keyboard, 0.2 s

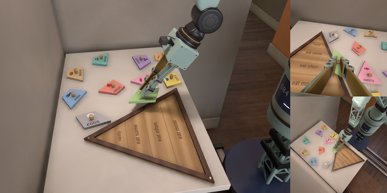R 7 605 757, -56 83 -6, -12 -1 99, 14. Camera 698, 0 65 76, 100 0 0

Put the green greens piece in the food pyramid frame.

> d13 s23 q8 x14
